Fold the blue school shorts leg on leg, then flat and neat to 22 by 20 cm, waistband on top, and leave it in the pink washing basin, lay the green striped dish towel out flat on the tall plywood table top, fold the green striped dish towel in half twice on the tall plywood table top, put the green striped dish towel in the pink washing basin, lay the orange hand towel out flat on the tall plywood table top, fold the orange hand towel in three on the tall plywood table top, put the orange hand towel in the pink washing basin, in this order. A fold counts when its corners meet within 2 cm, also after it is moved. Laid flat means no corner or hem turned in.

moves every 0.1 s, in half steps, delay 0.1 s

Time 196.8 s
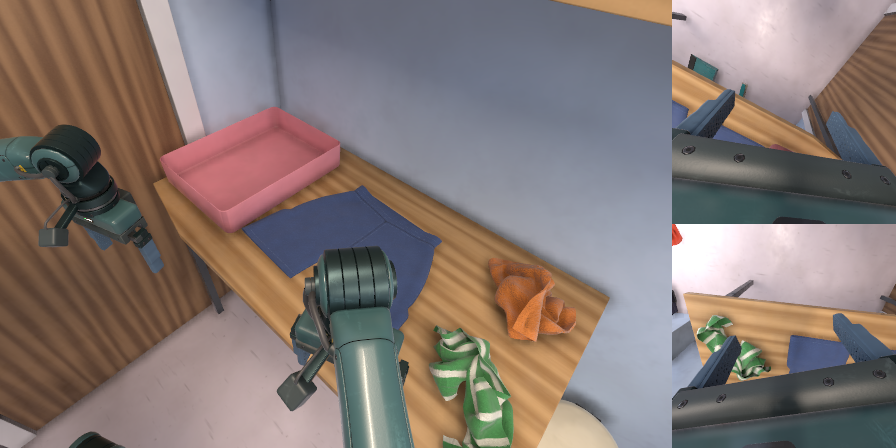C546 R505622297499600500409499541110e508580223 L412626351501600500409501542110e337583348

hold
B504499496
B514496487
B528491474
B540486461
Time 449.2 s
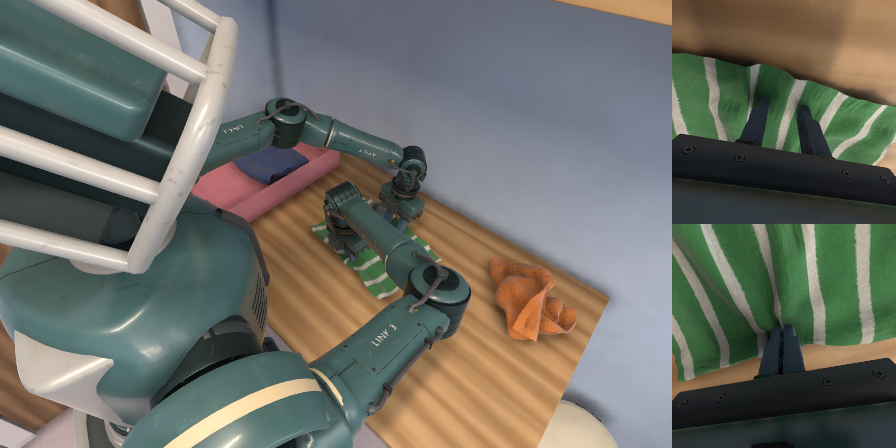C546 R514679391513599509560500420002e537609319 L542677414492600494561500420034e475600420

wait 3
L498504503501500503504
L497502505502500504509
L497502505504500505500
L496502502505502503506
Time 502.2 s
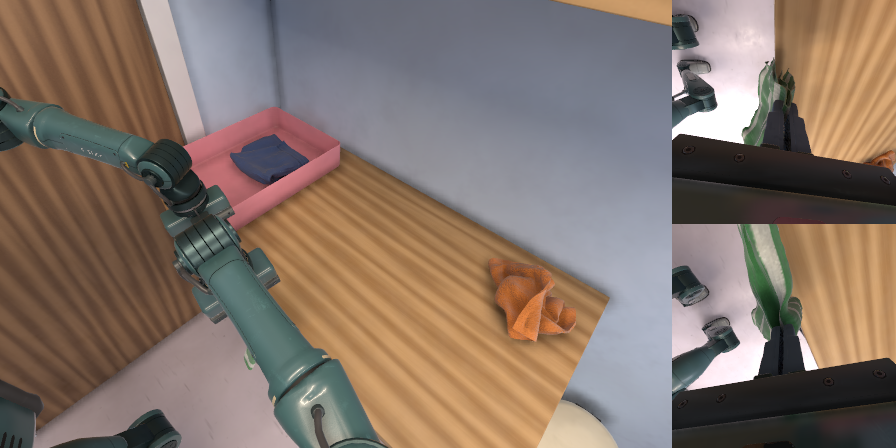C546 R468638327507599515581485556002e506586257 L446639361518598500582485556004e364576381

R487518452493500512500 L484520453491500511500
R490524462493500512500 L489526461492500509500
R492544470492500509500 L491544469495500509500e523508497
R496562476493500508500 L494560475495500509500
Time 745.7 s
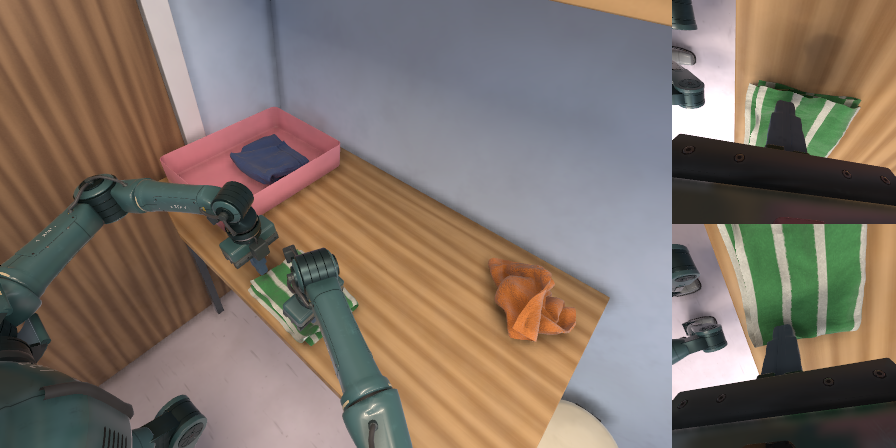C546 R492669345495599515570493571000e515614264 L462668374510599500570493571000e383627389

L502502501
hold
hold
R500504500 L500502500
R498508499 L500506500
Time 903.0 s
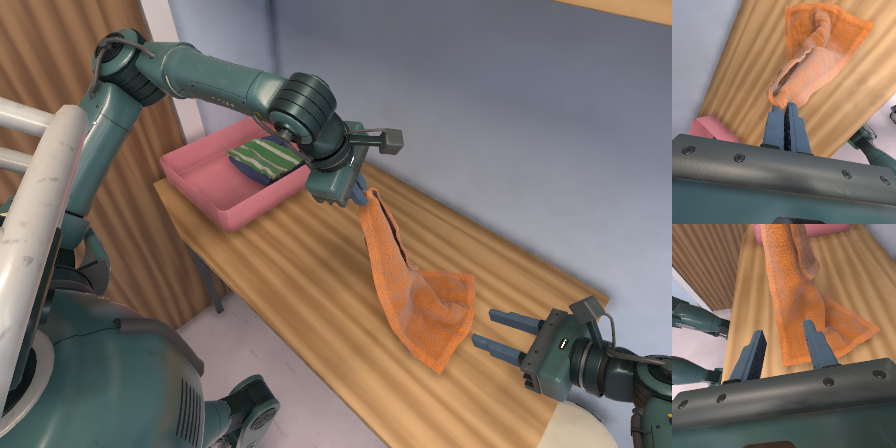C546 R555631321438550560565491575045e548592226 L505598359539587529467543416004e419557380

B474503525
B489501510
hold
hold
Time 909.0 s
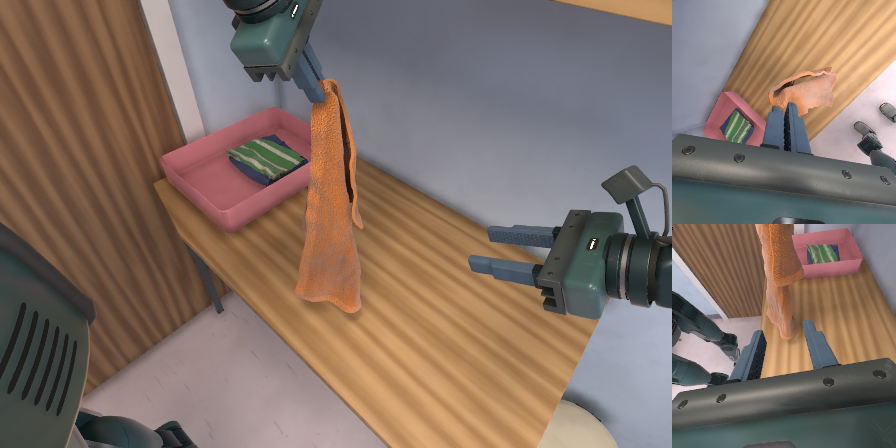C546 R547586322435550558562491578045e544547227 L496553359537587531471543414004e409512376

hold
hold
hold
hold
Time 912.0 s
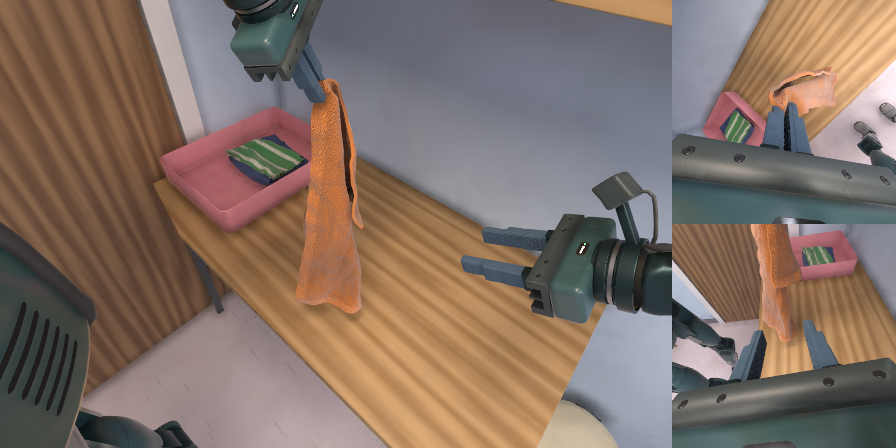C546 R544587323439547564568490573045e544548222 L496553359537588531471543414004e409512376

R455520513510532506500
R450520517513536505497
R448520520513536505500
R449518523512536507497
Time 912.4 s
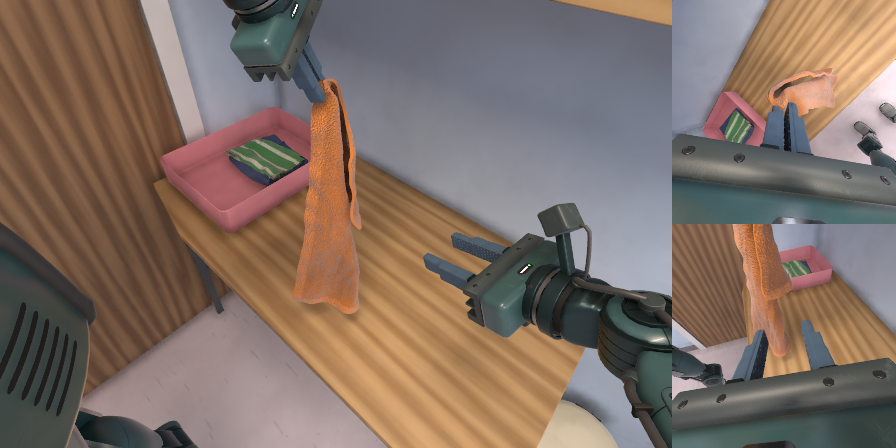C546 R534592327455539580584487553041e542551212 L496553359537588531471543414004e409512376

R450518526514536508500
R450516528514536508500
R449516530514534508500
R448514532513534510495
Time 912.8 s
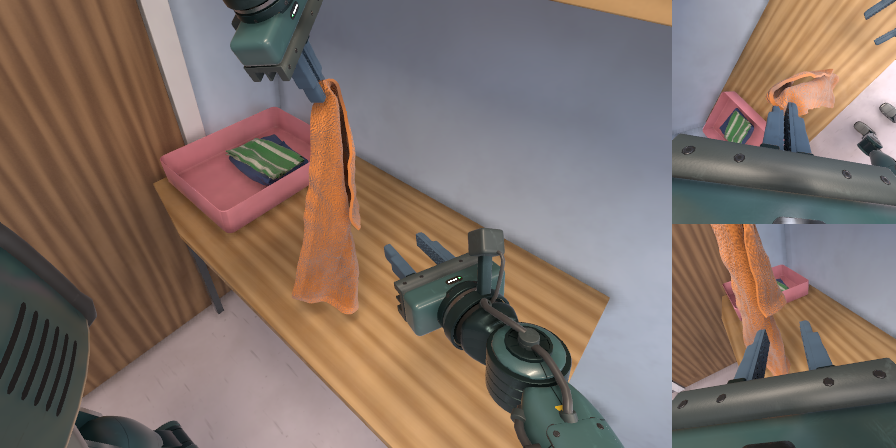C546 R523595332476529593595489529038e541557210 L496553359537588531471543414004e409512376

R453514532511532509500
R459510529510530506500
R469506524509524505500e495552527
R479504515507516504500
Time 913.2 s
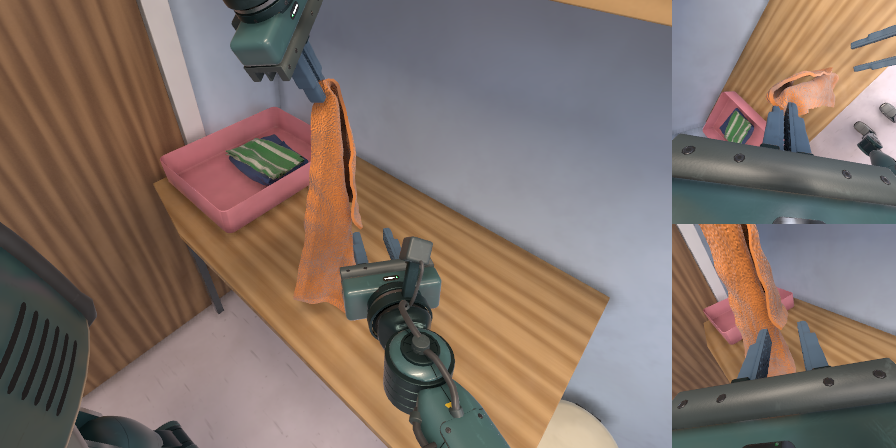C546 R514598338495522597599492507033e541568216 L496553359537587531471543414004e409512376

R490502508503508502500
hold
hold
hold
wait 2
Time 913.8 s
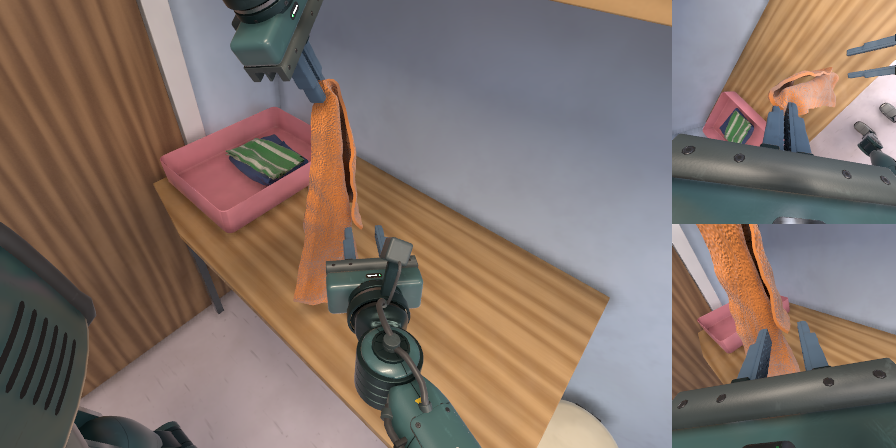C546 R513598340498520598600493504033e540571217 L496553359537587531471543414004e409511376

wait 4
R499502506500498496500
R496506514500498488500
R492510521501496479500
R491512527501496475497
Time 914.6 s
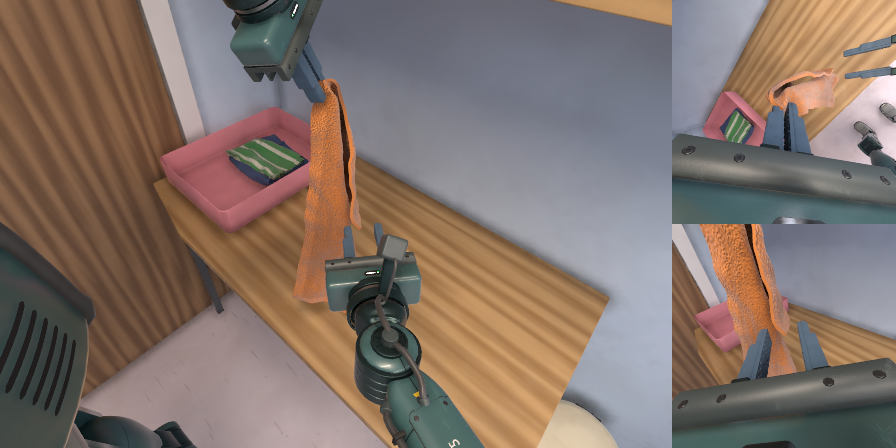C546 R512599342498520598599485506033e541571220 L496553359537587531471543414004e409511376

R493512531502496478500
R495512532500496484500
R497510533
R498508531499500497496
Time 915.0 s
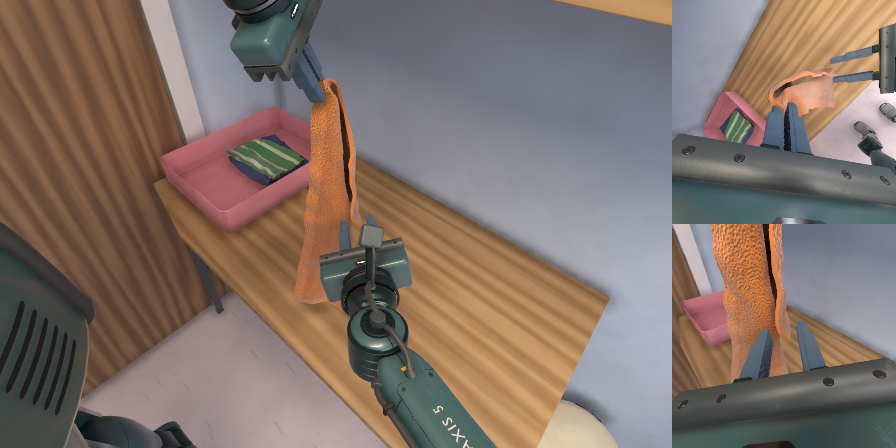C546 R511602349497520598596473508030e541573228 L496553359537587531471543414004e409511376

R499506525
R502504520
hold
R501500503
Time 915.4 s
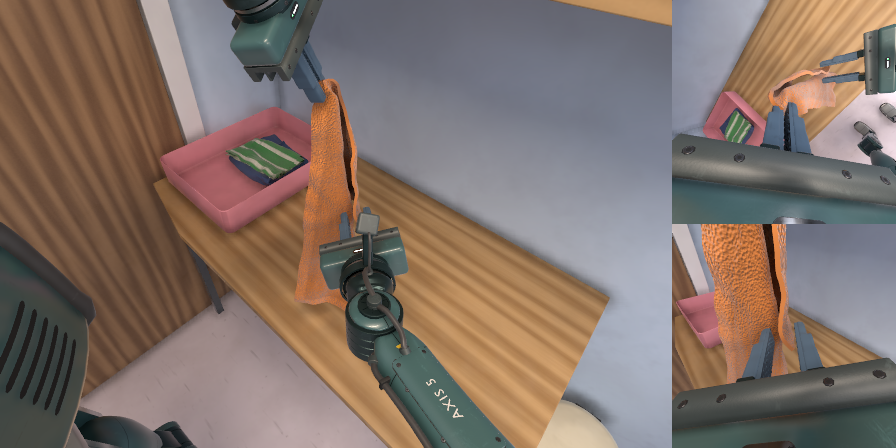C546 R511603353498520598596473508026e541573232 L496553359537587531471543414004e409511376

hold
hold
hold
hold
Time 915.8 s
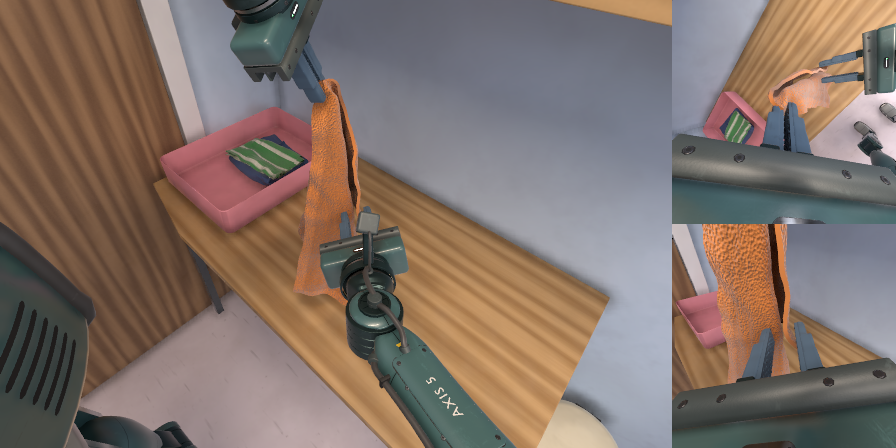C546 R511603353498520598596473508026e541573232 L496553359537587531471543414004e409511376

hold
hold
hold
hold
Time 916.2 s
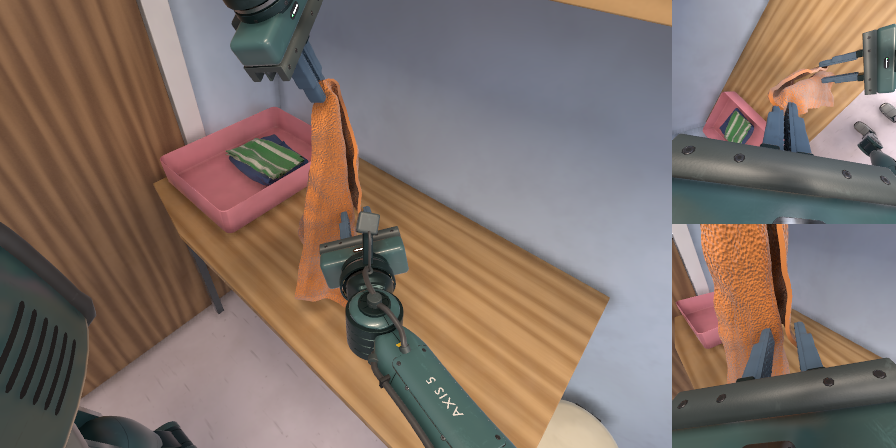C546 R511603353498520598596473508026e541573232 L496553359537587531471543414004e409511376

hold
hold
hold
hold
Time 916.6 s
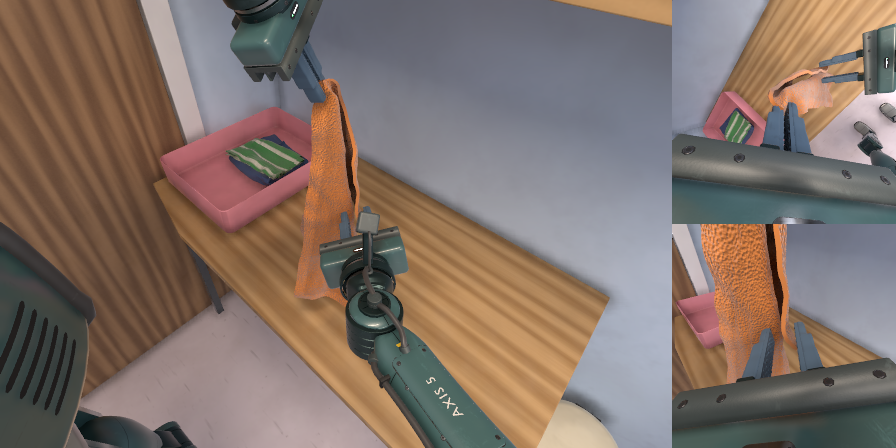C546 R511603353498520598596473508026e541573232 L496553359537587531471543414004e409511376

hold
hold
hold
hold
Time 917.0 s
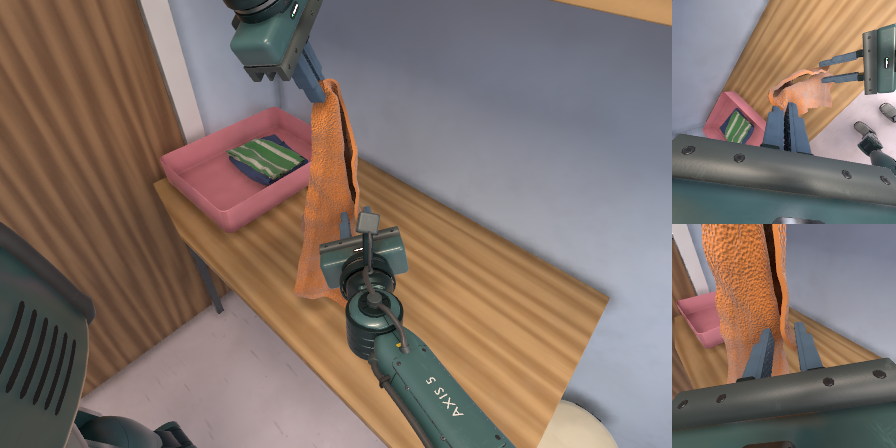C546 R511603353498520598596473508026e541573232 L496553359537587531471543414004e409511376

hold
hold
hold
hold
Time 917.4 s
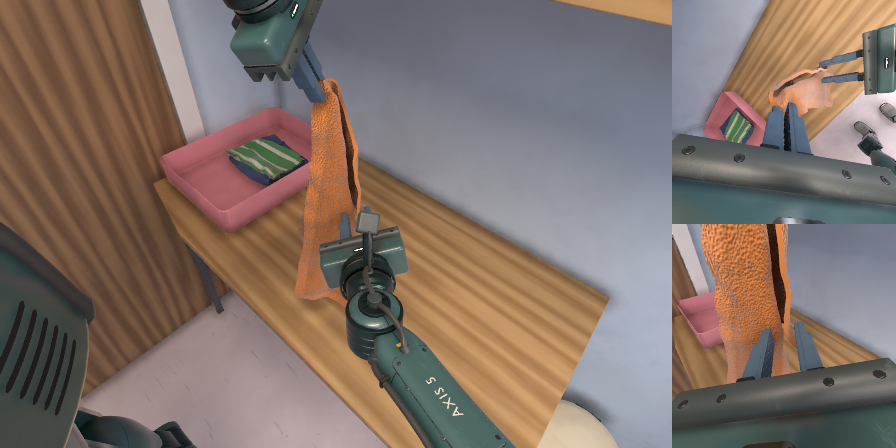C546 R511603353498520598596473508026e541573232 L496553359537587531471543414004e409511376

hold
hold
R503498502500500500493
R508498502500500500487
R509498505
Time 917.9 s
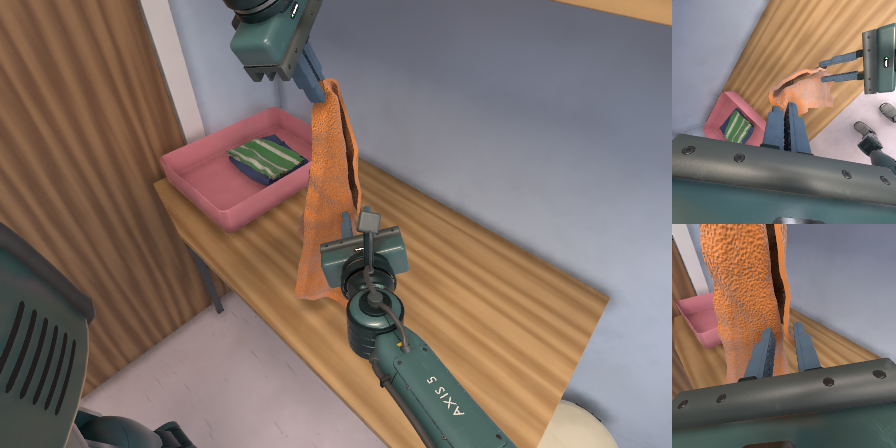C546 R512602353498520598596473508014e541573232 L496553359537587531471543414004e409511376

R507500504
hold
R502500501
hold
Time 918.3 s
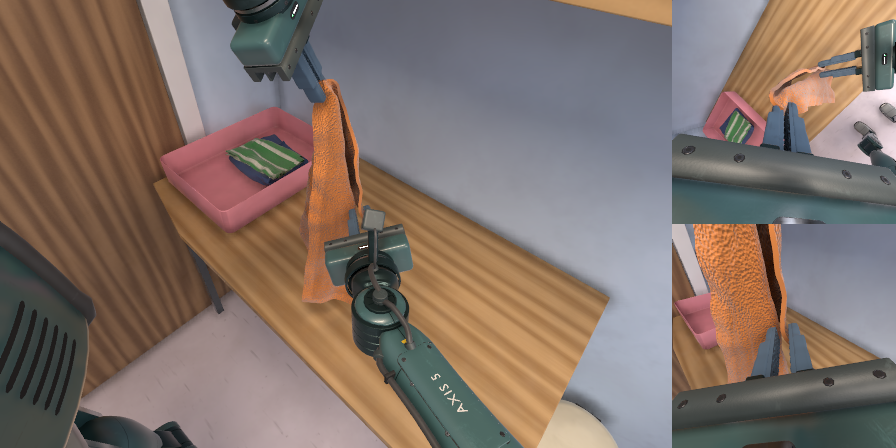C546 R513602354498520598596473508013e541573233 L496553359537587531471543414004e409511376

hold
hold
hold
hold
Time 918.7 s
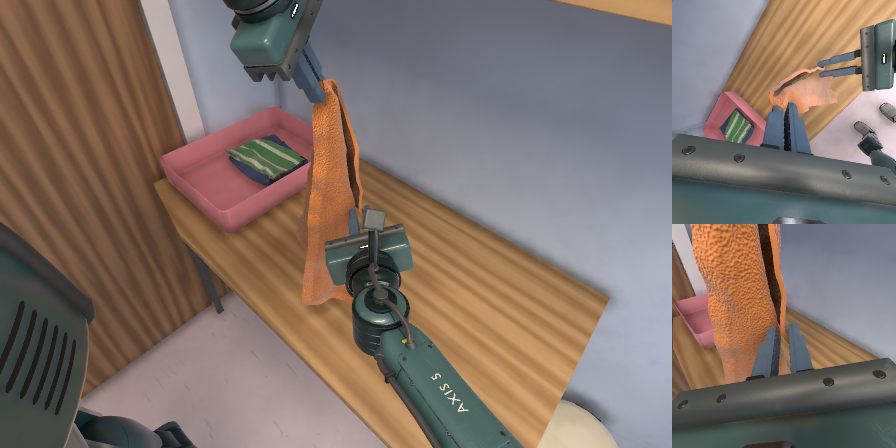C546 R513602354498520598596473508013e541573233 L496553359537587531471543414004e409511376

hold
hold
hold
hold
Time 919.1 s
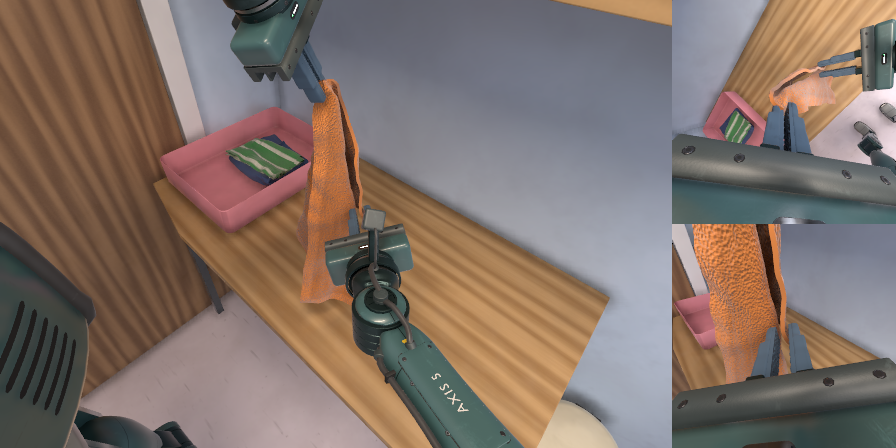C546 R513602354498520598596473508013e541573233 L496553359537587531471543414004e409511376

hold
hold
hold
hold
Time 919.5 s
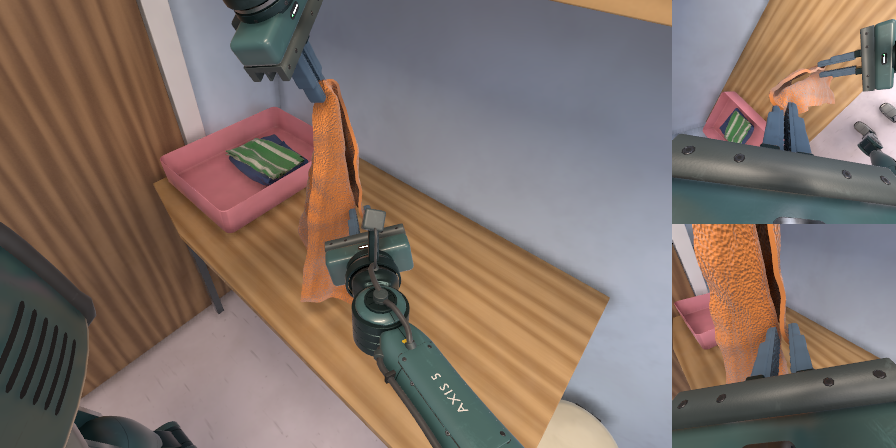C546 R513602354498520598596473508013e541573233 L496553359537587531471543414004e409511376

hold
hold
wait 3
R502500501500500500487
R502500504
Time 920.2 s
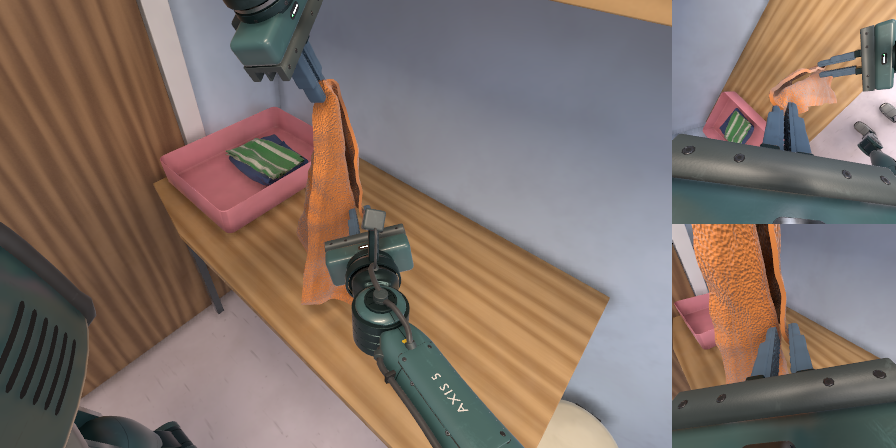C546 R513602354498520598596473508013e541573233 L496553359537587531471543414004e409511376

hold
hold
hold
hold
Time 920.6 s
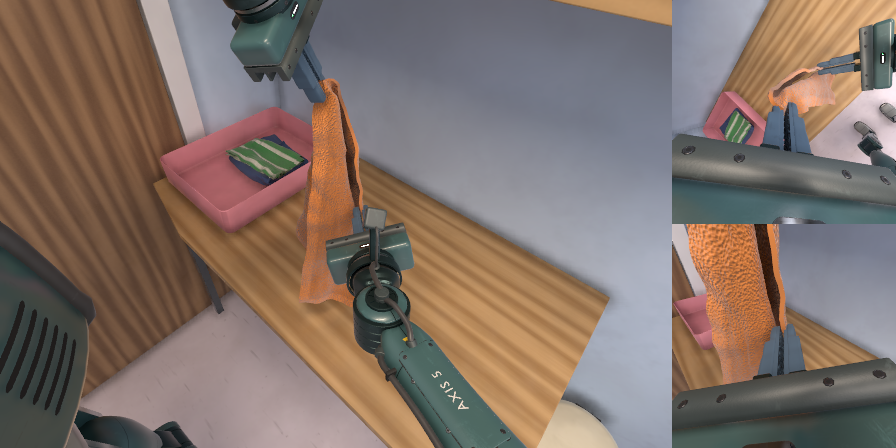C546 R513602355498520598596473508003e541573233 L496553359537587531471543414004e409511376

hold
hold
hold
hold
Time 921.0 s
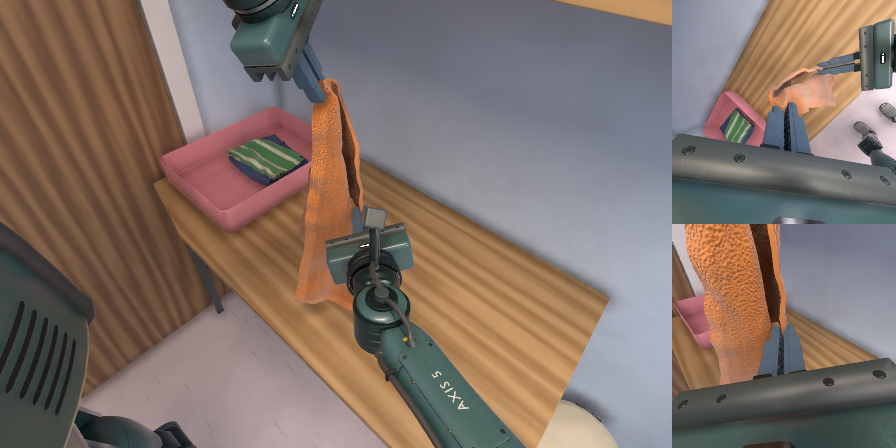C546 R513602355498520598596473508003e542573233 L496553359537587531471543414004e409511376

hold
hold
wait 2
Re504488505
Re509470512
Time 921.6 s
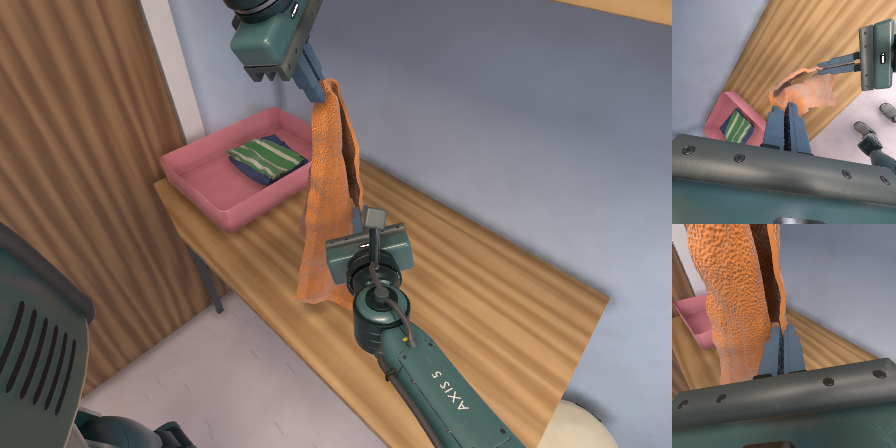C546 R513602354498520598596473508003e542572233 L496553359537587531471543414004e409512376

Re511456516
R500500500e510448522
R500502500e508448526
Re506448525
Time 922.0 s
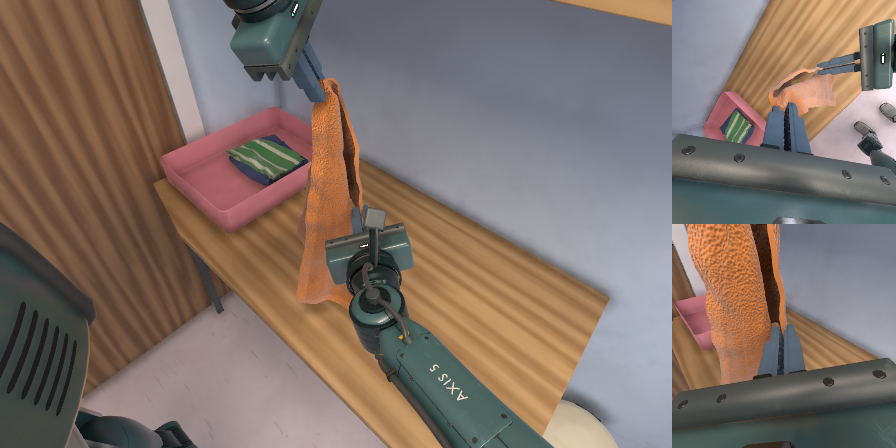C546 R513602354498520598596473508003e544562238 L496553359537587531471543414004e409512376

R500502500e503446530
Re501438533
R500502500499500502500e495438539 Le498498499
R500502500e492434544
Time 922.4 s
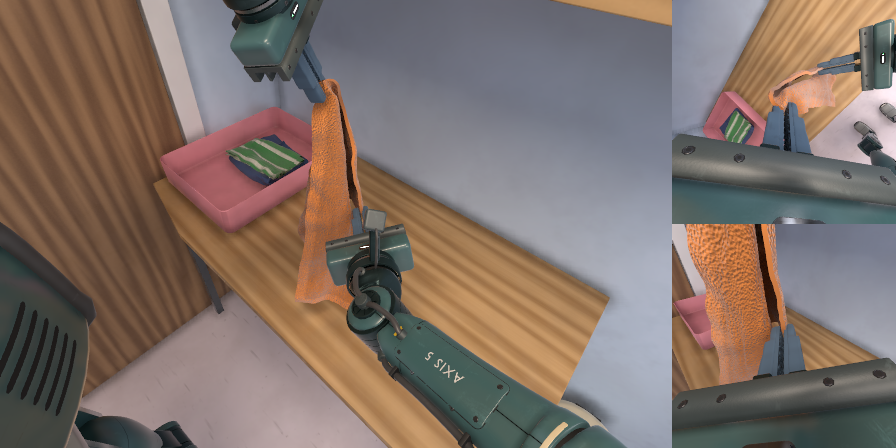C546 R513602354498519598596473508003e544550245 L496553359537588531471543414004e409511376

Re488438544
R502498497497500501500e488446532
R504494489492498502500e496466500 L496500500498504499500
R511484478487494506500 L490496501497506501500
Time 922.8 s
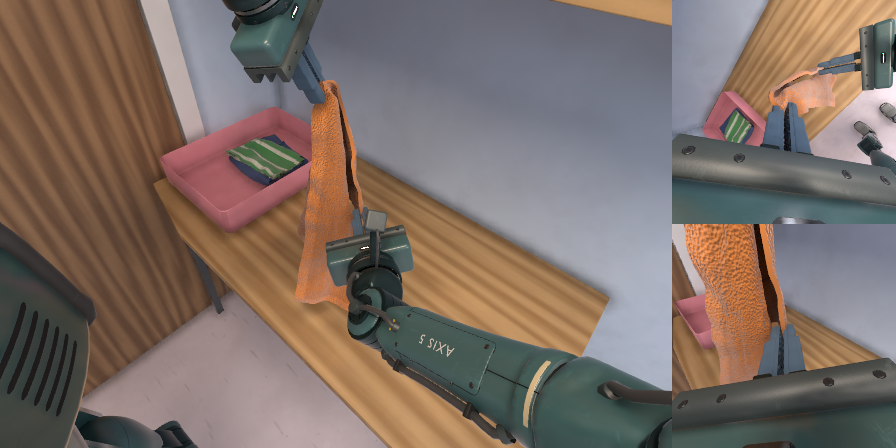C546 R514602354497521598596474508003e542539250 L496553359537588531471543414004e408511376

R515480467482492510500 L485500502496510502500
R515472460478490513500 L484500504495514501500
R513466454472486516500 L479500504495516501500
R513460452468484511500 L477498503493516503500
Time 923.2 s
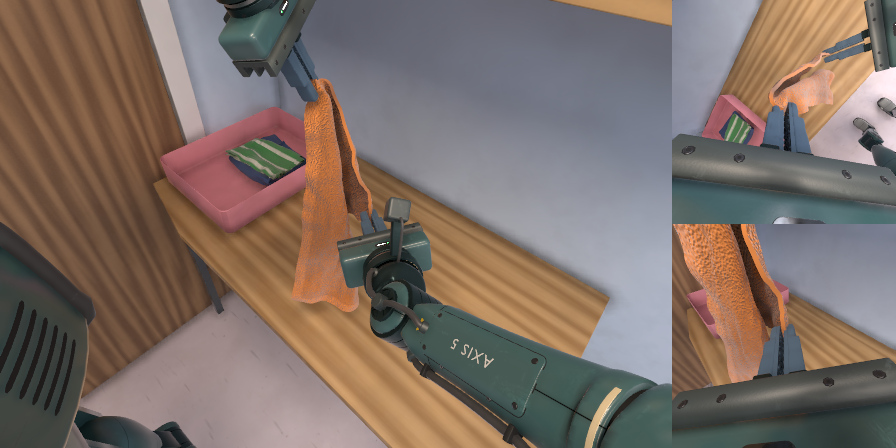C546 R517597347489533594597483517003e543532236 L493553360539589525463540416004e403513379

R510456452468484499500 L476498502492514505500
R507456457468482490500 L476502502492514505500
R503454460467480485500 L474504501492514505500
R502452462468480483500e473446475 L474506501492514505500
